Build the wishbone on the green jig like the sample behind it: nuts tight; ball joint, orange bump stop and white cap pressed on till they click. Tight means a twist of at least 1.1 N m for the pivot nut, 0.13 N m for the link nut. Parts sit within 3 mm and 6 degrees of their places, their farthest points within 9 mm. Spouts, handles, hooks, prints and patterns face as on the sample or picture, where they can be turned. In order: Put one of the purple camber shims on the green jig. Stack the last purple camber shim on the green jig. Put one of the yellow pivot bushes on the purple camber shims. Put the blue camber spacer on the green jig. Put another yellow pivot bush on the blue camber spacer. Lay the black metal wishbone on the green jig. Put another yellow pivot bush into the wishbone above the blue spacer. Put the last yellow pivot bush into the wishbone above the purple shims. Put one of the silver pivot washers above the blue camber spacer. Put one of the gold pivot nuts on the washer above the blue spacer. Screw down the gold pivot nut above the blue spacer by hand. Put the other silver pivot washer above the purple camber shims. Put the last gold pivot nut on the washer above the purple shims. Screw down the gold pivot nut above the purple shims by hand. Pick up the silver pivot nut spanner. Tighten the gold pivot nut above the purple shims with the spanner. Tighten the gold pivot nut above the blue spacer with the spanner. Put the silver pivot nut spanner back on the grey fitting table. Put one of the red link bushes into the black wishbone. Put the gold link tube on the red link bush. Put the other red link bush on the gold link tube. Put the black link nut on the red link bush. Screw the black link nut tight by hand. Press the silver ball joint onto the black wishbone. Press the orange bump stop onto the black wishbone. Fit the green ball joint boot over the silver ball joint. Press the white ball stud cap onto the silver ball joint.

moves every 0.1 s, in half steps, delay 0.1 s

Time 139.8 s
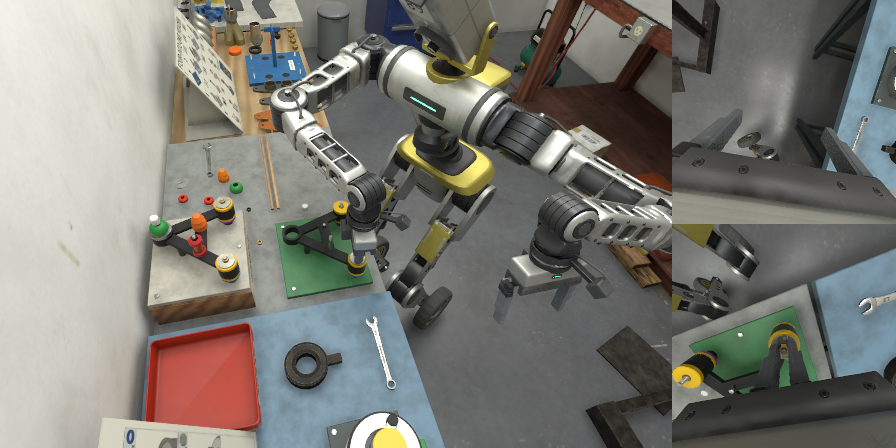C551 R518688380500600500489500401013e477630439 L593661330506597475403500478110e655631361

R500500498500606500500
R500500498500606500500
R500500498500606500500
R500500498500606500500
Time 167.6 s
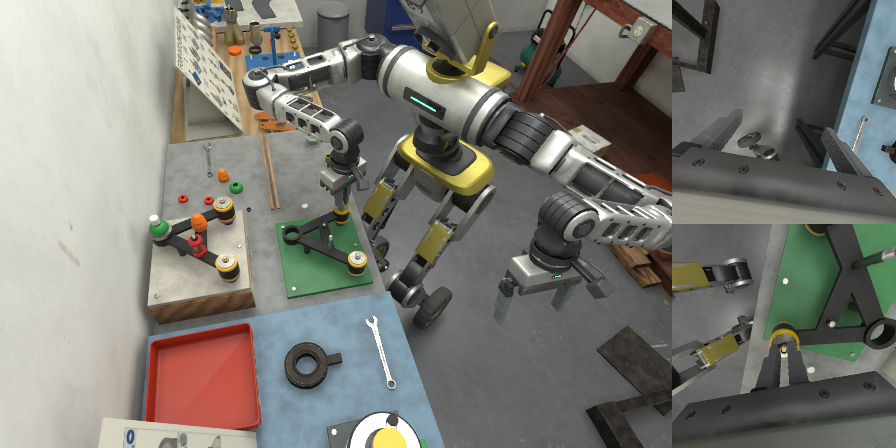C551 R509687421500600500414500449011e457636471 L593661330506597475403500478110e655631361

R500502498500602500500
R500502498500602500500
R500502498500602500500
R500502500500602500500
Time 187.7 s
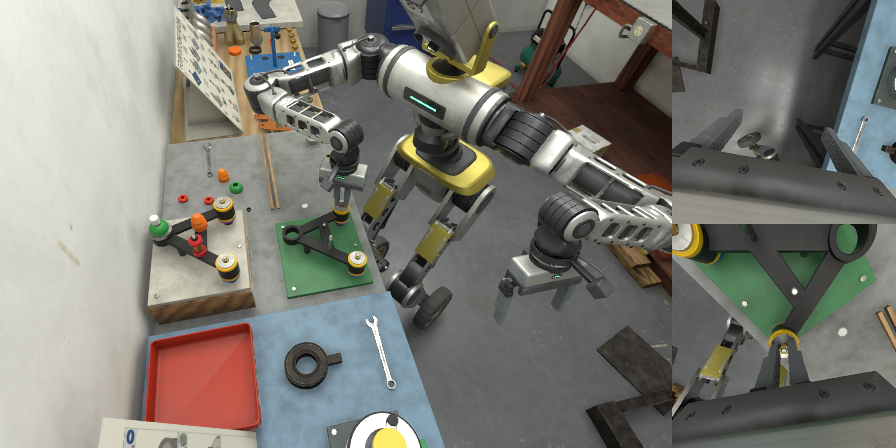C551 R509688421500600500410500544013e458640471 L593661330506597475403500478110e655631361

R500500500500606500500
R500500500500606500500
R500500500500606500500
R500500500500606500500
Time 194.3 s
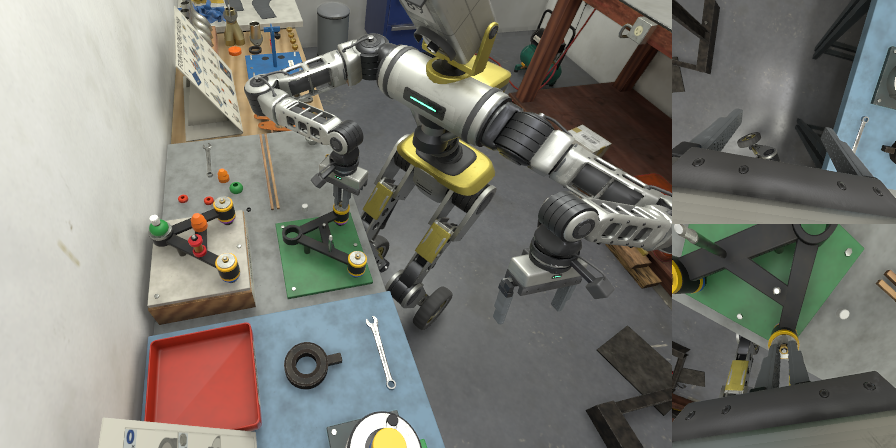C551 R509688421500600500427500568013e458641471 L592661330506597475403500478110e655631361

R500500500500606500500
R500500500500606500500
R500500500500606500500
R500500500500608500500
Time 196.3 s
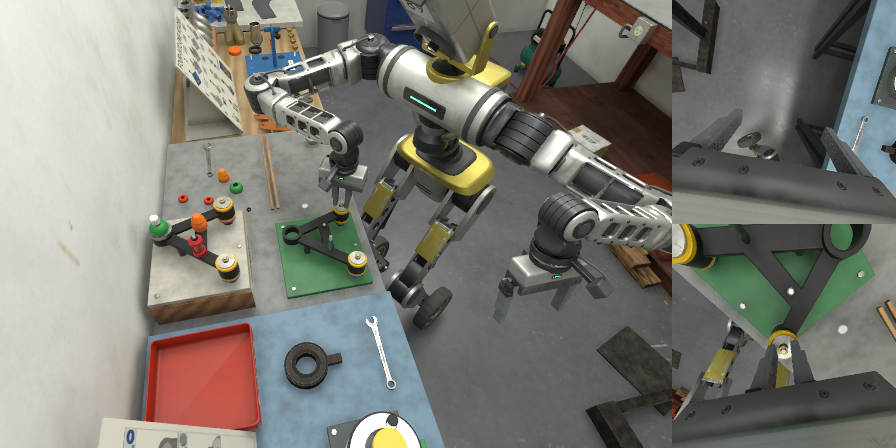C551 R509688420500600500400500510020e458639471 L592661330506597475403500478110e656631361

R500500500500392500500
R500500500500392498500
R500500500500394498500
R500500500500394500500e496484501
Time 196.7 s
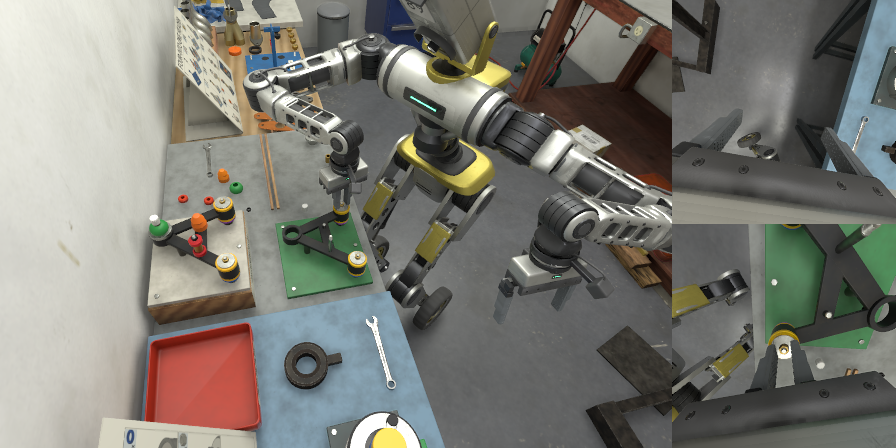C551 R509688420500600500424500435020e457637471 L592661330506597475403500478110e656631361

R500500500500394500500
R500500500500394500500
R500500502500394500500
R500500502500394500500
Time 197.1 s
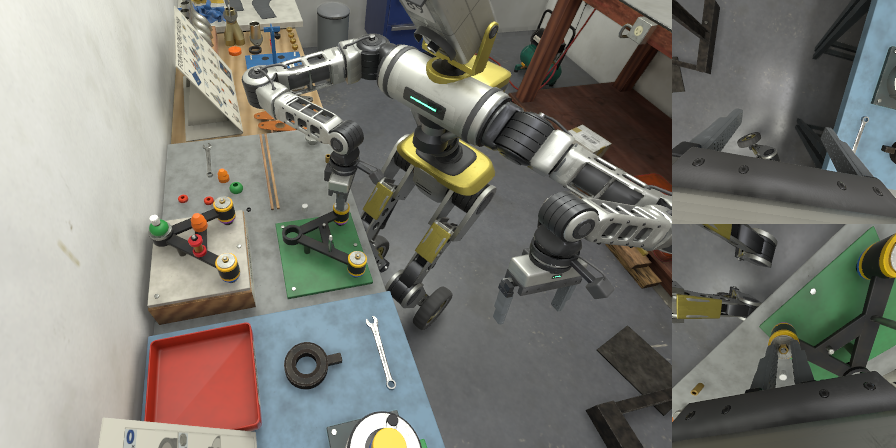C551 R509688421500600500494500400020e457634470 L593661330506597475403500478110e656631361

R500500500500394500500
R500500500500394500500
R500500500500394500500
R498500500500392500500
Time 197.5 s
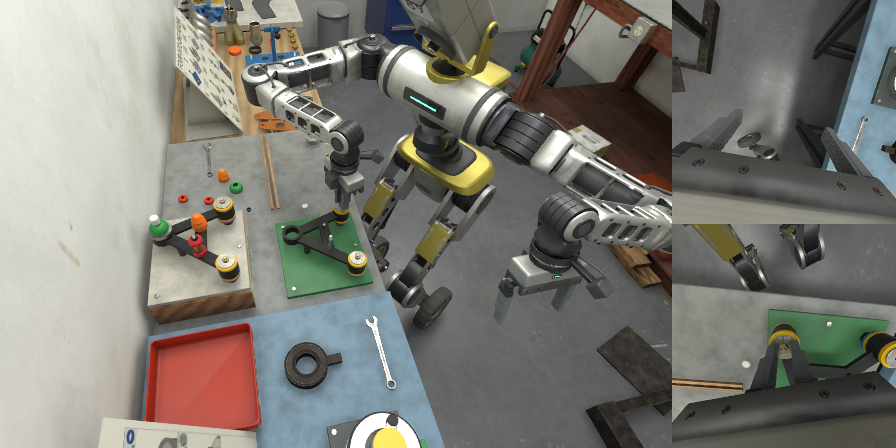C551 R509688421500600500568500427020e457633470 L593661330506597475403500478110e656631361

R498500500500392500500
R500500500500394500500
R500500500500402500500
R500500500500438500500
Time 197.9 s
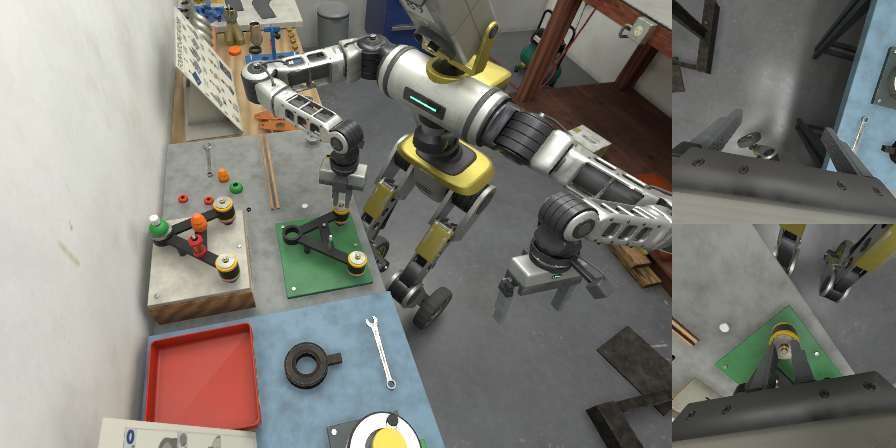C551 R509688421500600500600500496020e457632471 L592661330506597475403500478110e656631361

R500500500502478500500
hold
R500500500500500500481
hold
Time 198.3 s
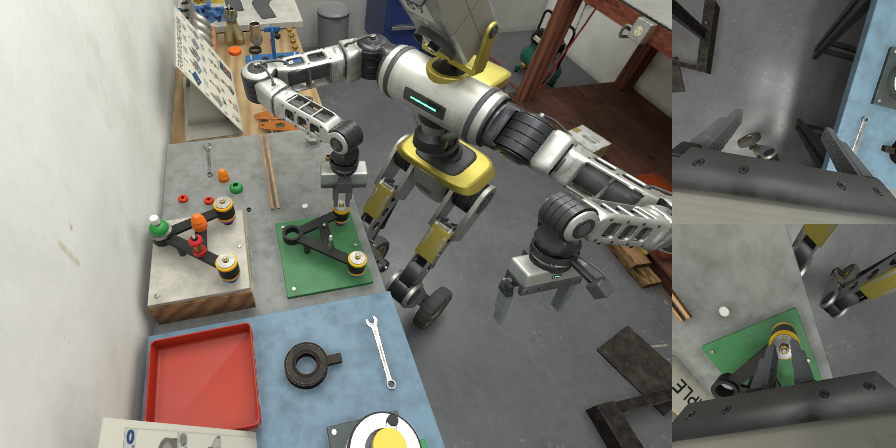C551 R509688421500600500600500506013e457631470 L593661330506597475403500478110e656631361

hold
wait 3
R500500500500546500500
R500500500500590500500e500500500
R500500500500604500500
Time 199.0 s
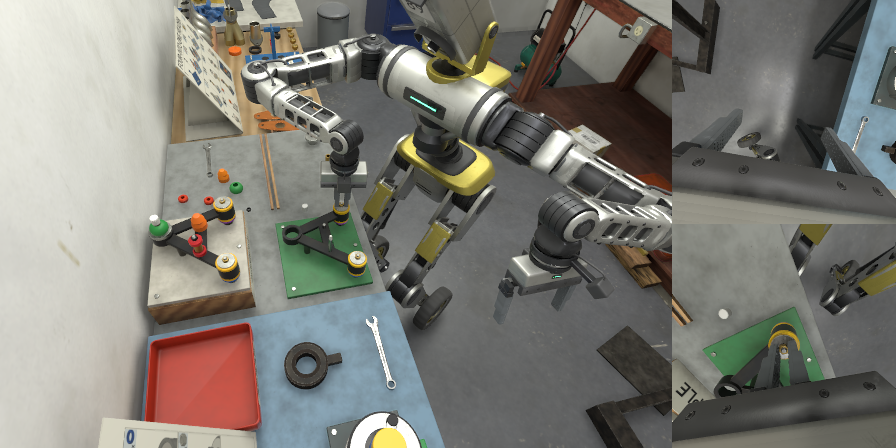C551 R509688421500600500598500483013e457632470 L593661330506597475403500478110e656631361

R500500500500606500500
R500500500500606500500
R500500500500606500500
R500500500500606500500
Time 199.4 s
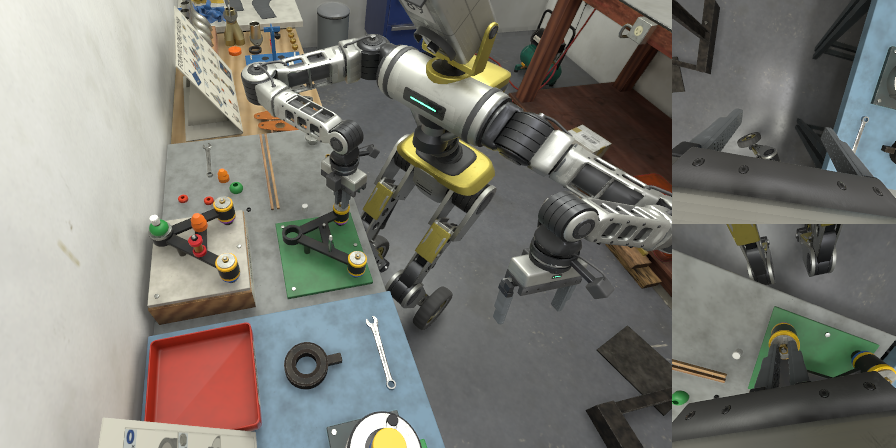C551 R509688421500600500557500418013e457633471 L593661330506597475403500478110e655631361

R500500500500606500500
R500500500500606500500
R500500500500606500500
R500500500500606500500
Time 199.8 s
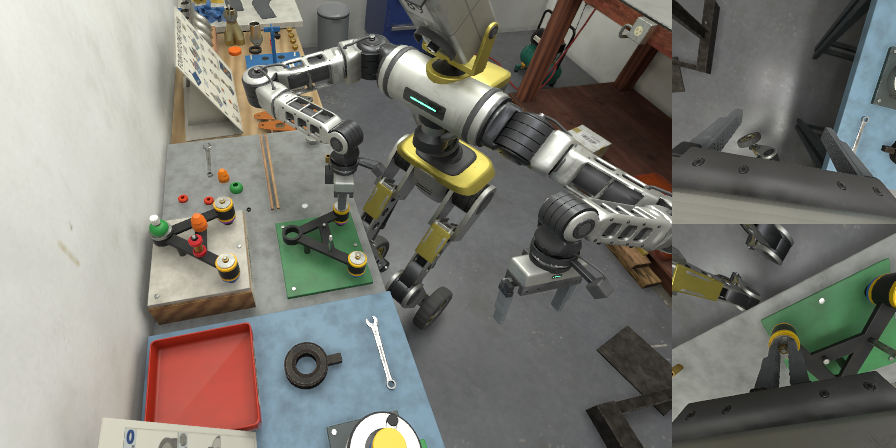C551 R509688421500600500480500402013e457636471 L592661330506597475403500478110e655631361

R500500500500608500500e502500498
R500500500500608500500
R500500500500606500500
R500500500500606500500
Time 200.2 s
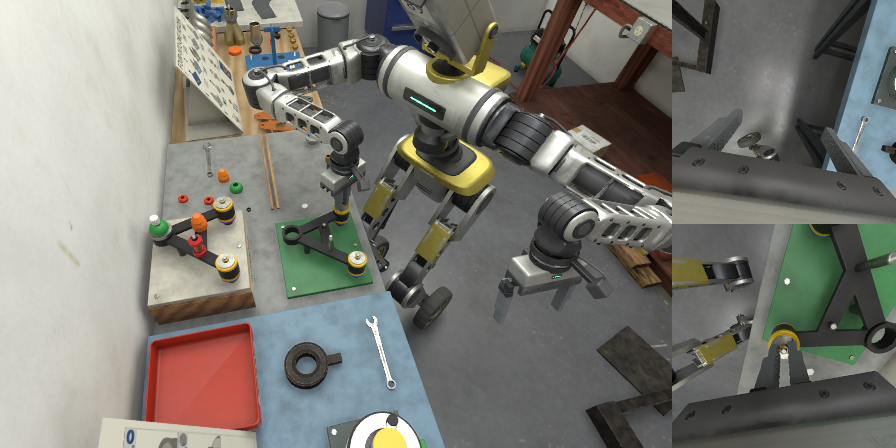C551 R509688421500600500415500447013e457637471 L593661330506597475403500478110e655631361

R500500500502598500500
R500500500502562500500
R500500500500522500500
hold
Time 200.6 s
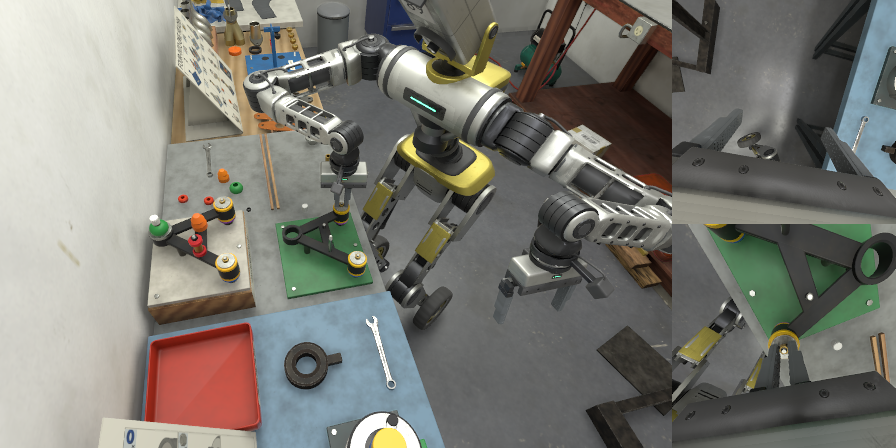C551 R509688421500600500400500501013e457638471 L593661330506597475403500478110e655631361

hold
R500500500500500500516
hold
hold
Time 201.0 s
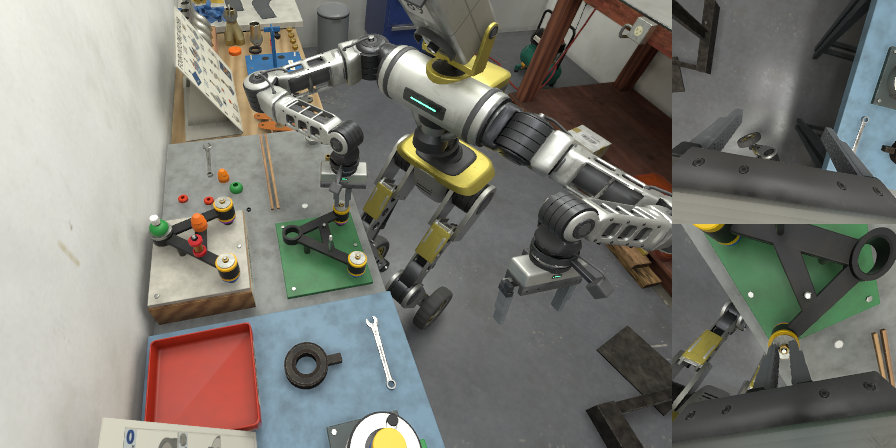C551 R509688421500600500400500502029e457638471 L592661330506597475403500478110e655631361

hold
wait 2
R500482500
R496466501500502500500
R481464511500516500500
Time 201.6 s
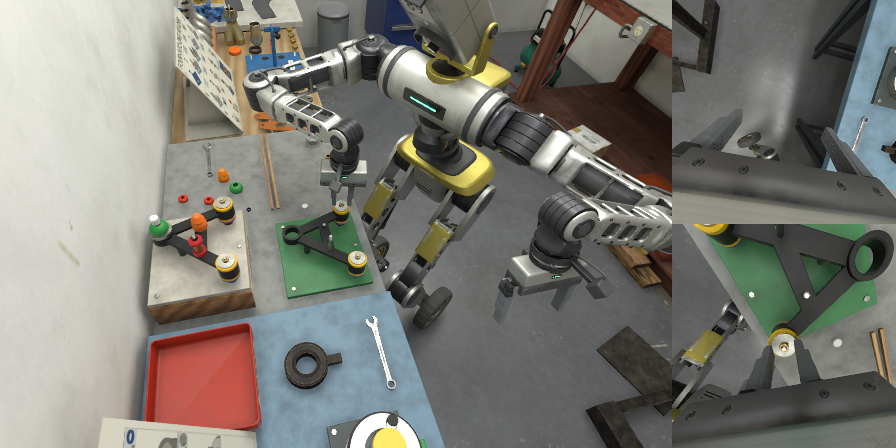C551 R509685421500600500400500502029e457636471 L593661330506597475403500478110e655631361

R465472521500530500500
R456484529500536500500
R452494531500538500500
R450502532500538500500
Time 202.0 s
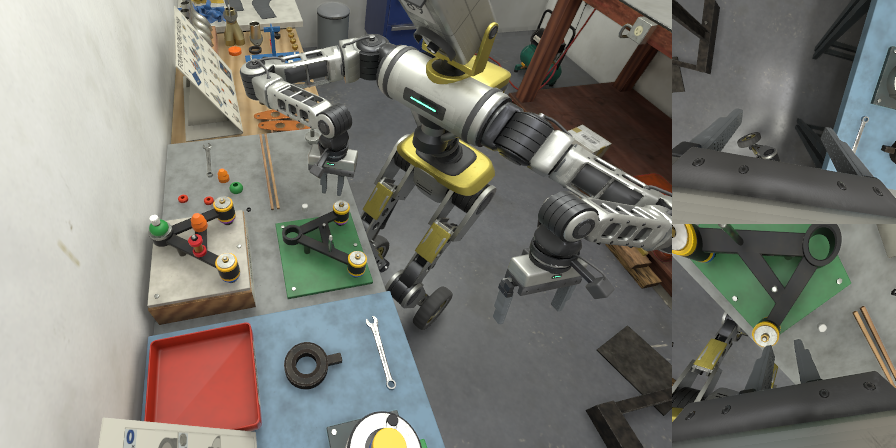C551 R500680426500600500404500528029e454634482 L593661330506597475403500478110e655631361

R450506532502538500500
R450506532502538500500
R450506532500536500500
R452508531500536502500
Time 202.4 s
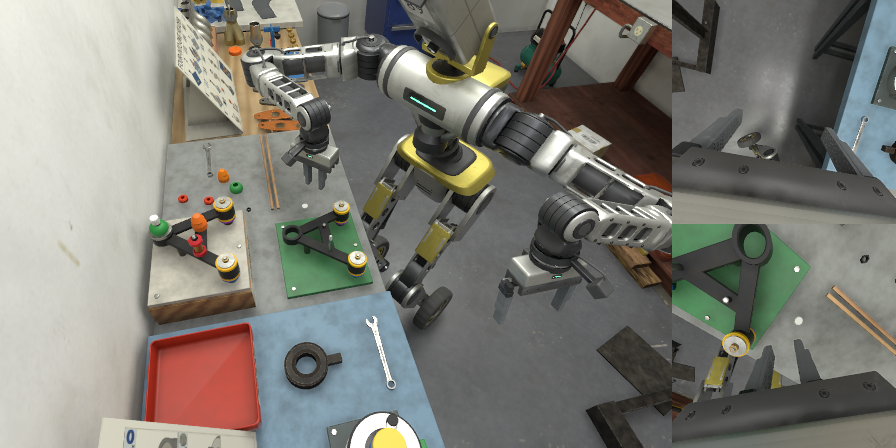C551 R489682433501600500416500554029e453634496 L593661330506597475403500478110e655631361

R452508529500538502500
R450508530500538500500
R450508532500538500500
R450508532500536500500
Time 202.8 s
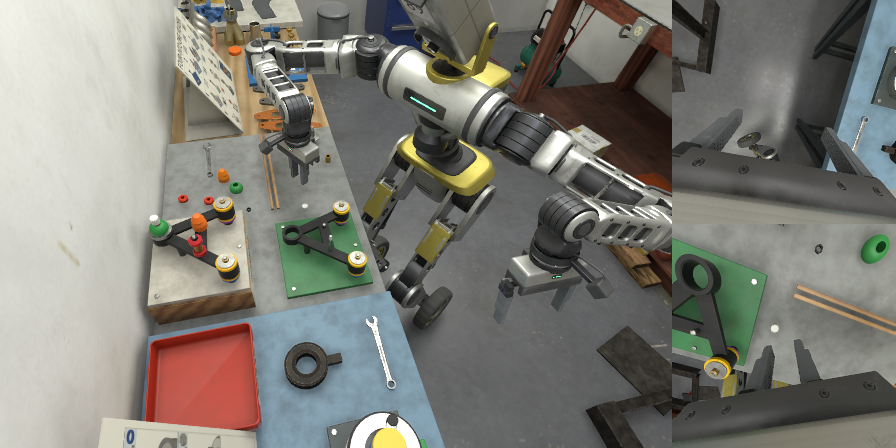C551 R478684440500600500435500576029e454634508 L592661330506597475403500478110e655631361

R450506532500536500500
R450506532500538500500
R452508531500538502500
R452508531500536502500
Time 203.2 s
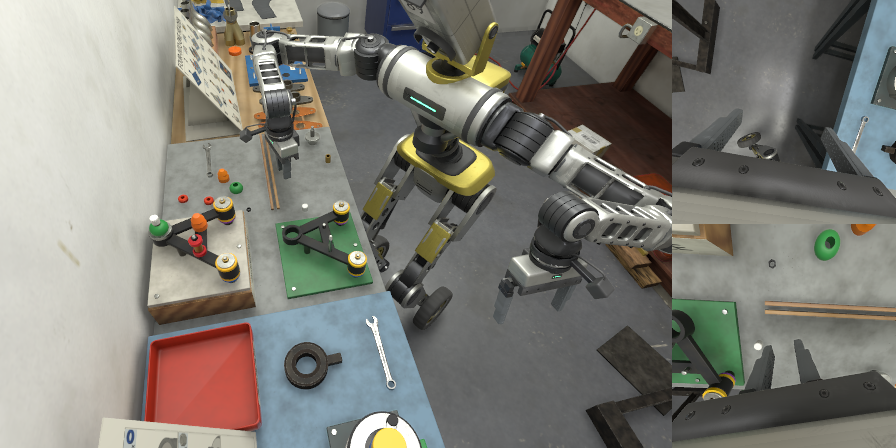C551 R467685447500600500459500591029e457633519 L593661330506597475403500478110e655631361

R452508529500536500500
R452508529500538500500
R450508532502538500500
R450506532500536500500
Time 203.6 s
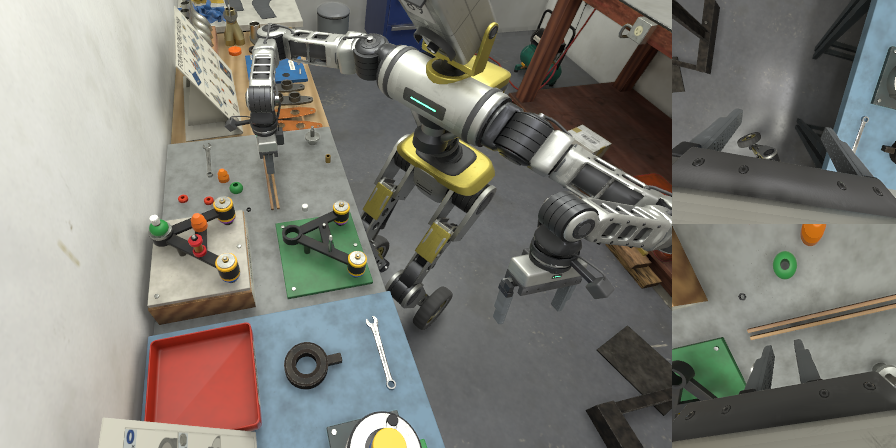C551 R456687454500600500486500599029e460632526 L593661330506597475403500478110e655631361

R450508532500536500500
R452508531500538500500e511490523
R452506531500538502500e509488517
R450508532500536502500
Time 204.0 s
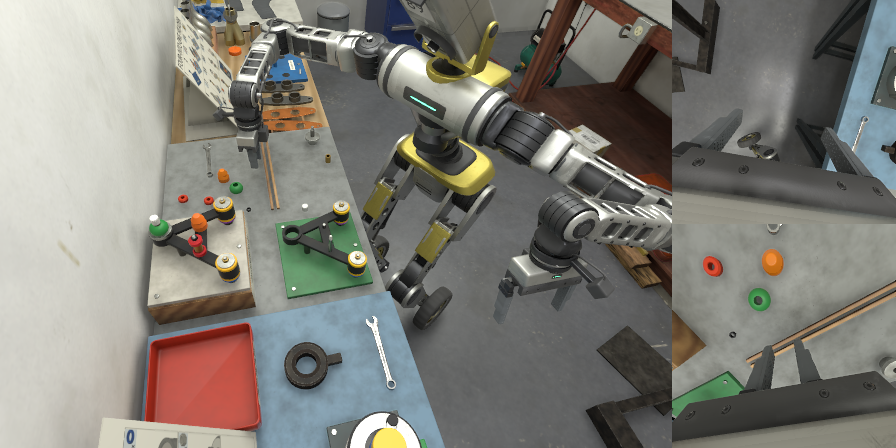C551 R445688461500600500515500599029e462630531 L592661330506597475402500478110e656631361

R450508532500536500500
R450506532500538500500
R452506529500538500500
R452508529500536500500
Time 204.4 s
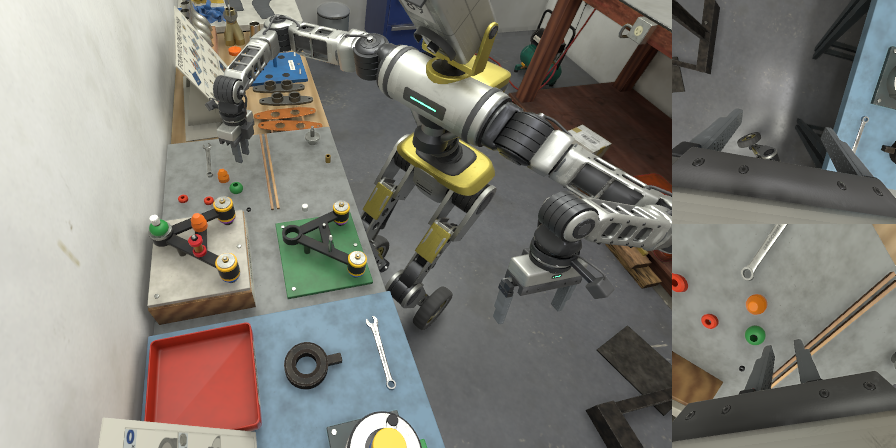C551 R434690468500600500542500591029e464630534 L593661330506597475403500478110e655631361

R452508531500536502500
R452508533500538502500
R450508532500538500500
R450508530500536500500
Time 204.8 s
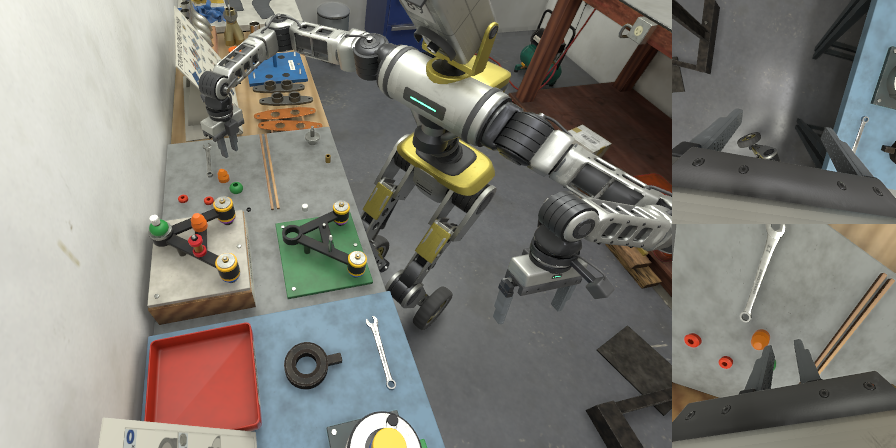C551 R424692475500600500566500575029e464630534 L593661330506597475403500478110e655631361

R452508529500536500500
R452508531500538500500
R452510531500538500500
R452514529502536502500
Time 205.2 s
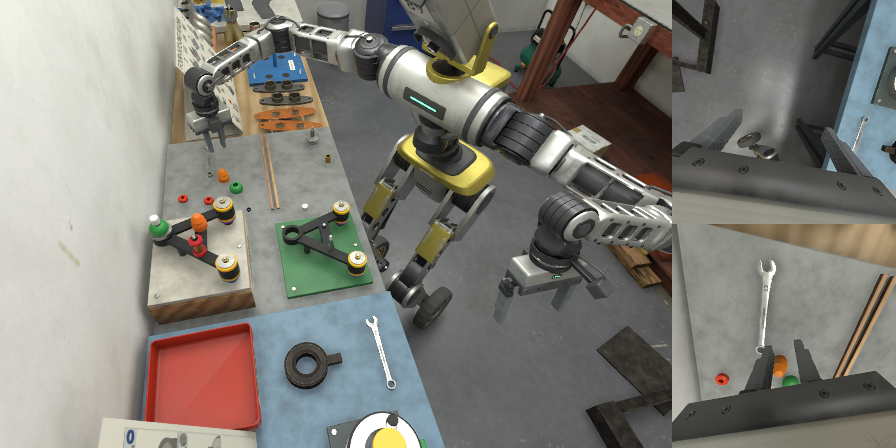C551 R413694482501600499585500553029e463631533 L592661330506597475403500478110e655631361

R454520529502536502500
R459526526500536500500
R467530521500532500500
R480520513500520502500
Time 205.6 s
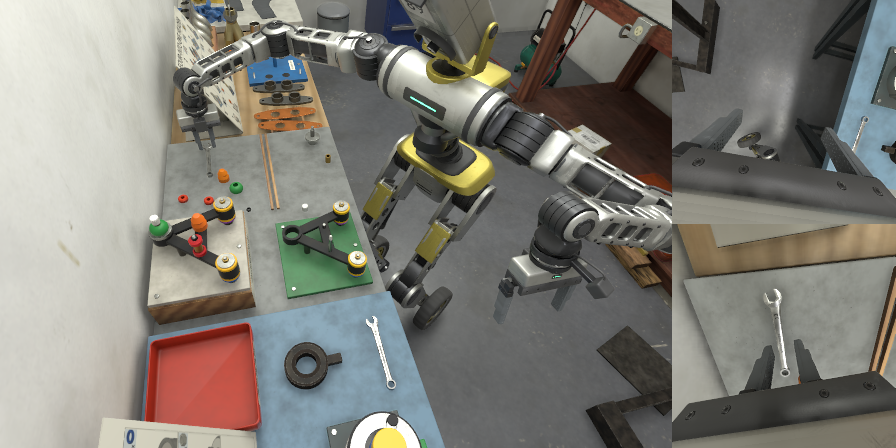C551 R404699488501600500596499529029e462633529 L592661330506597475403500478110e655631361

hold
hold
hold
R500524500
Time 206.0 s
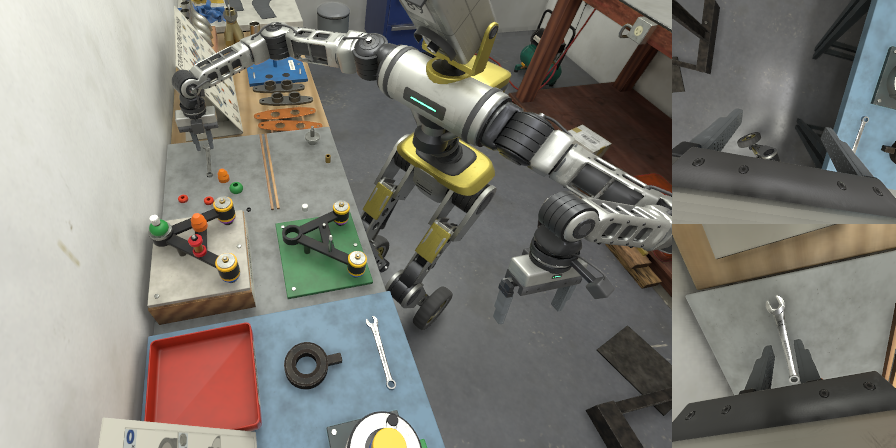C551 R403700488500600500597500526029e462634529 L593661330506597475403500478110e655631361

R500546500
R500548500
R500532500
R502516500
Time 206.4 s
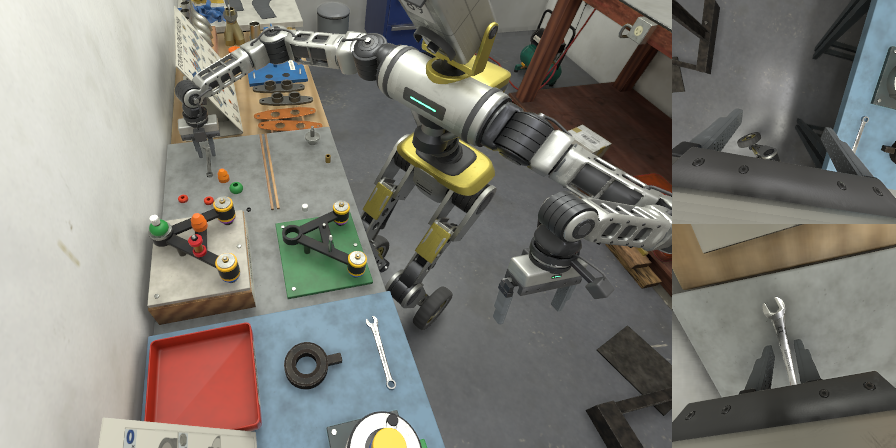C551 R403709488500600500596500526029e461636528 L592661330506597475403500478110e655631361

hold
hold
R500500500500500500471
hold
hold
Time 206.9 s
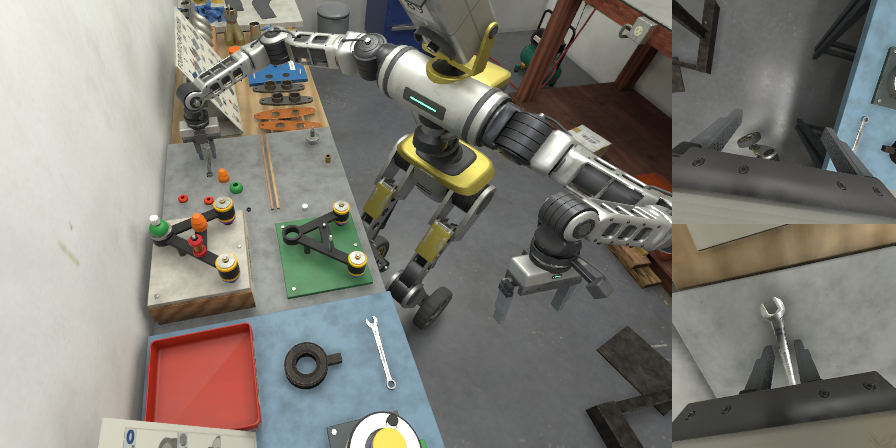C551 R403709488500600500596500526015e461636528 L592661330506597475403500478110e655631361

hold
hold
hold
R500482500
R500466500500498500500
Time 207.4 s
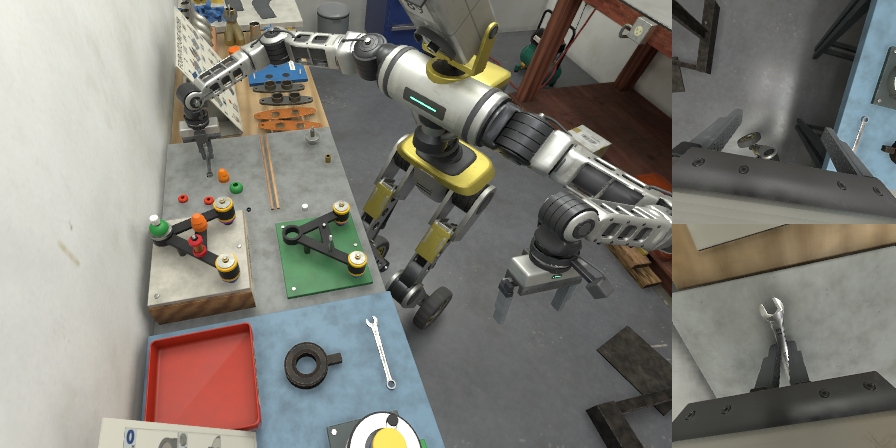C551 R403708488500600500596500526012e461636528 L592661330506597475403500478110e655631361

R506456497500484500500
R511456494500470500500
R517458491500464500500
R521462489500462500500
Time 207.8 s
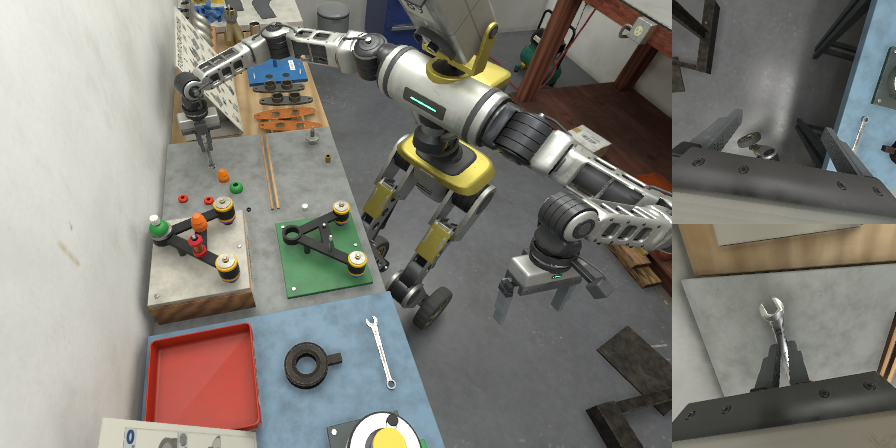C551 R406699487499600500590501544012e462633531 L592661330506597475403500478110e655631361

R528470486500462500500
R534478481500462498500
R537484478500462498500
R539488478500462500500
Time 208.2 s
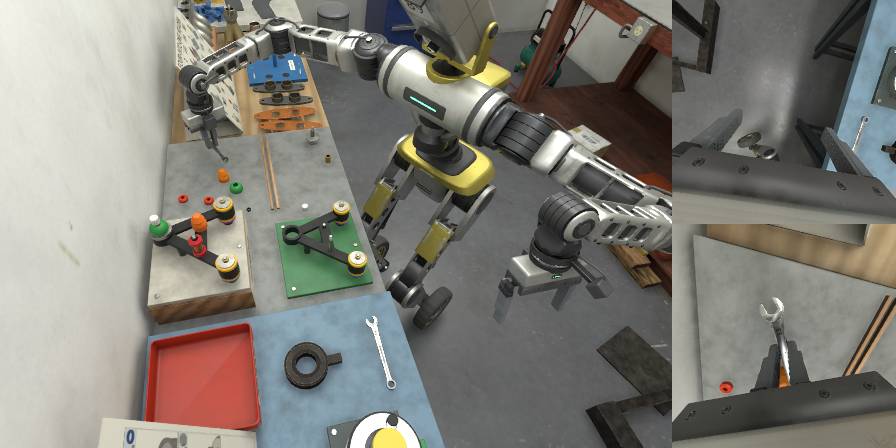C551 R412693483500600500573500568012e464631533 L592661330506597475403500478110e655631361

R541492480500464500500
R541494480500464500500
R539494478500462500500
R539494478500462500500
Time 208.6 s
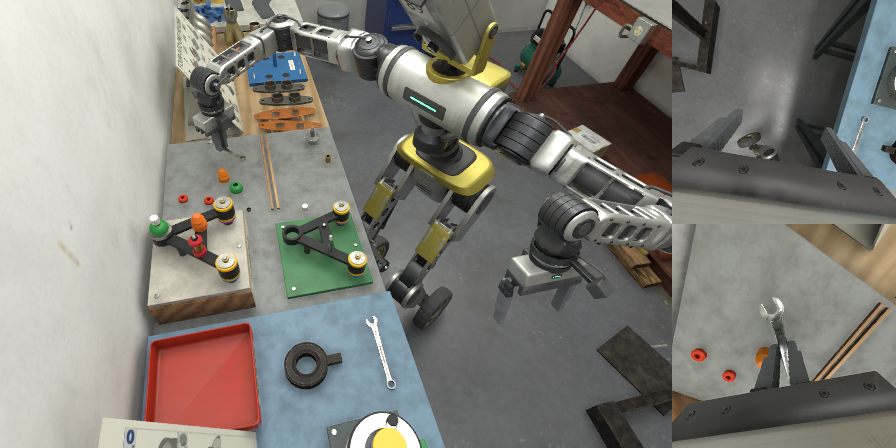C551 R421692478499600500551500586012e465631536 L592661330506597475403500478110e655631361

R539494480500464498500
R541494480500464498500
R541494478500462500500e500494502
R539494478500462500500e498492498
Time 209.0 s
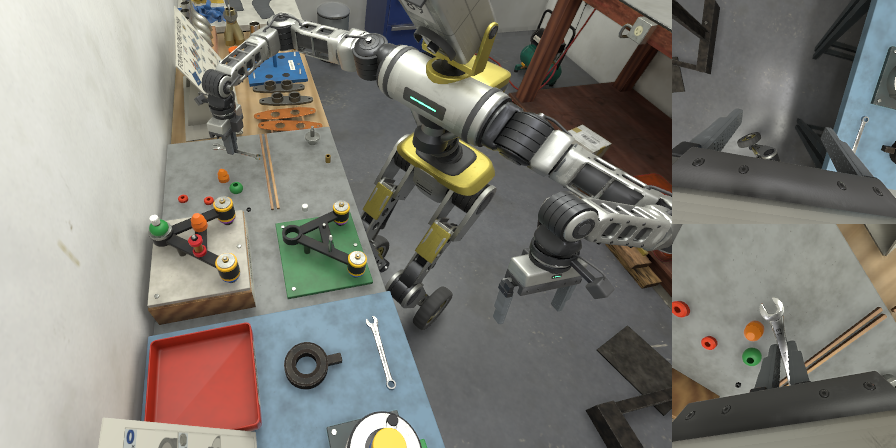C551 R430691474499600500524500597012e466630537 L592661330506597475403500478110e655631361

R539494478500462500500
R541496478500464500500
R541496478500464500500
R541494478500462500500
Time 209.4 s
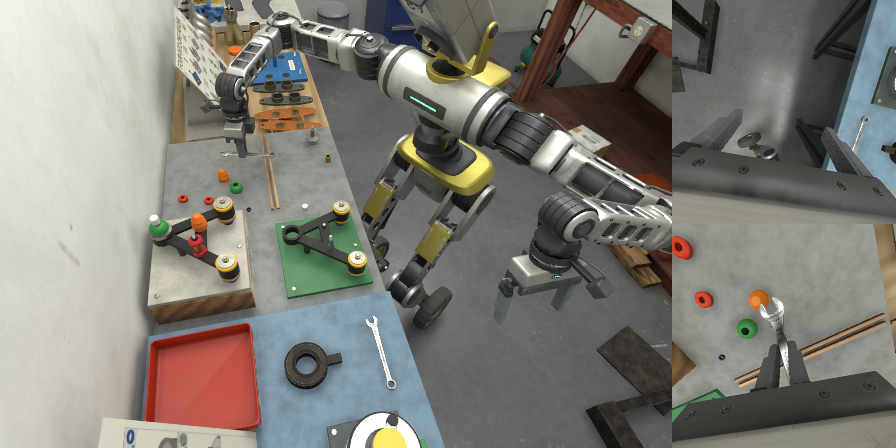C551 R439690469499600500496500600012e465629536 L593661330506597475403500478110e656631361

R541494480500462500500
R539494480500464498500
R539494478500464498500
R541494478500462500500
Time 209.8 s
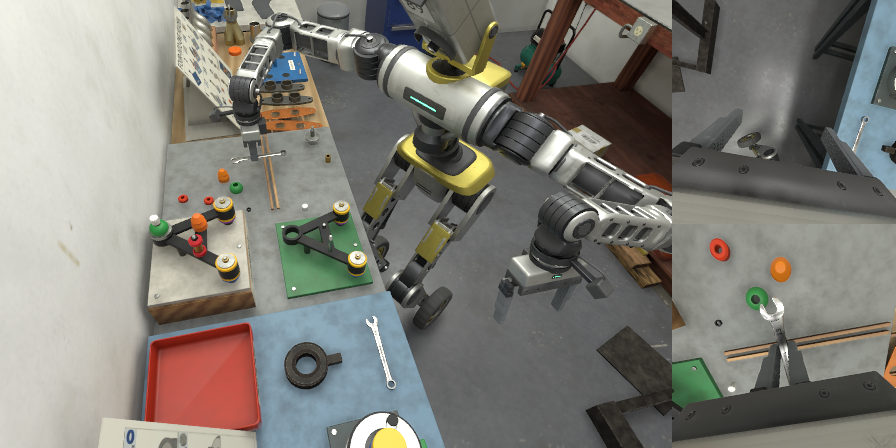C551 R448688464500600500468500595012e464630535 L592661330506597475403500478110e656631361

R541494478500462500500
R539494478500462500500
R539494478500462500500
R541494478500464500500
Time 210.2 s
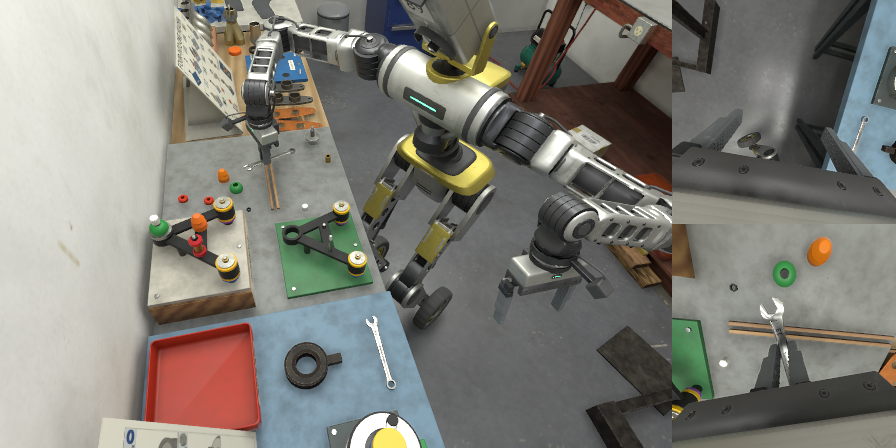C551 R457687459499600500442500581012e462631531 L592661330506597475403500478110e656631361

R541494478500464498500
R541494480500462498500
R541496480500462500500
R541496478500464500500
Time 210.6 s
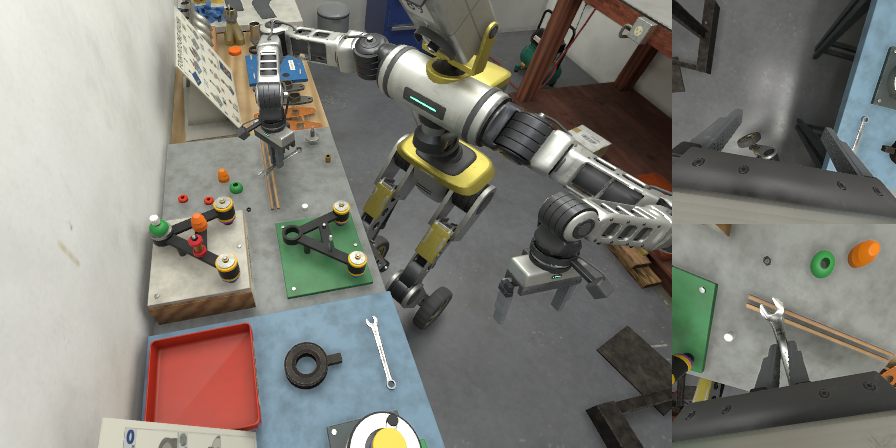C551 R466686455499600499421500562012e460632527 L592661330506597475403500478110e656631361

R539494478500464500500e487500470
R539494480500462500500e488498471
R541494480500462500500e487500470
R541494478500464498500
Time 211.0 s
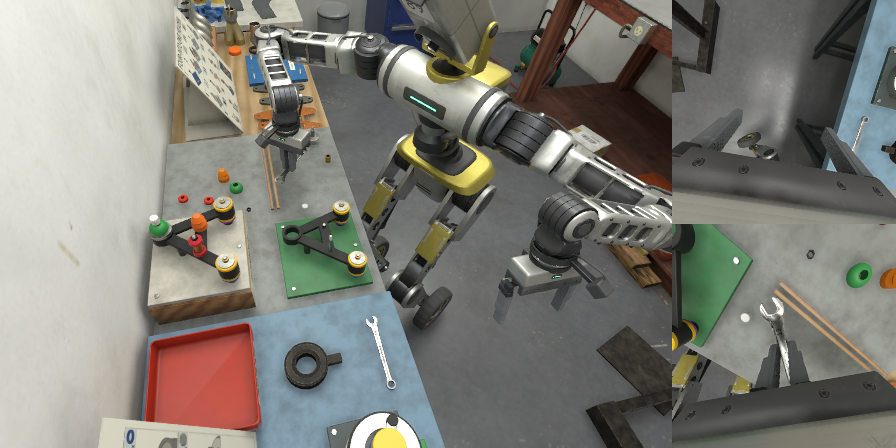C551 R475685450499600499407500537012e457632520 L592661330506597475403500478110e656631361

R541494478500464498500
R541494478500462500500
R539494478498462500500
R539496478500464500500
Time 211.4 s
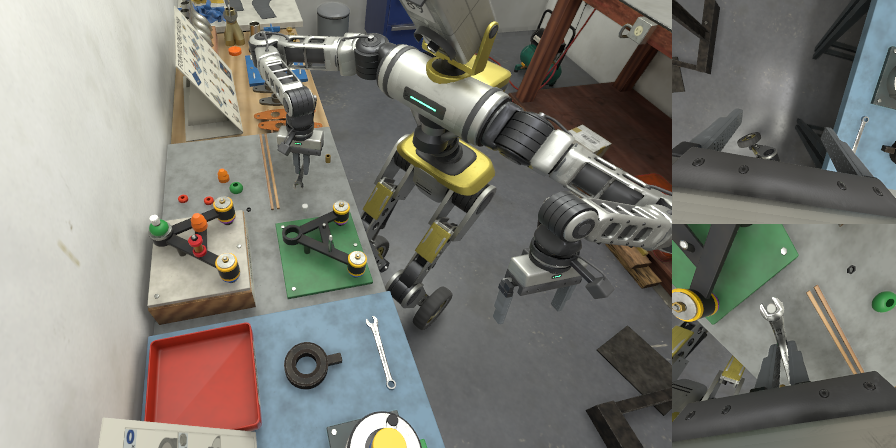C551 R484684445500600499400500509012e455633511 L593661330506597475403500478110e656631361

R541498480500464500500
R541498480500462500500
R541500478500462500500
R539506478500462498500
